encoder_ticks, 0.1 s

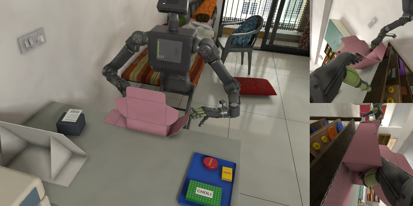R joints 19 39 -42 113 35 -29 -52, 495 -83 812, 82 7 -57, 4 98 18, 0, tips 12 44 121, 16 55 125, 6 45 63, -10 43 56, -22 42 51. L joints -6 39 10 96 120 -68 -82, 403 257 829, 32 -64 -70, -31 63 -71, 88, tips 15 4 125, 21 -99 126, 4 -100 125, -13 -101 122, -28 -100 105. Torso joints 368. Base. Camera 1591 382 1703, -80 -25 -55, -31 95 3
2261,2493,1570,3339,2451,1717,1457,0,12,44,121,16,55,125,6,45,63,-10,43,56,-22,42,51,1975,2495,2160,3146,3411,1272,1119,88,15,4,125,21,-99,126,4,-100,125,-13,-101,122,-28,-100,105,368,0,0,2048

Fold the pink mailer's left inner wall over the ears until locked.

2259,2494,1555,3320,2456,1726,1447,0,19,70,107,23,23,106,7,45,63,-11,42,56,-21,41,51,2106,2531,2068,3124,3389,1234,1186,55,16,-25,126,20,-86,128,4,-94,126,-13,-97,122,-28,-98,106,367,0,0,2048
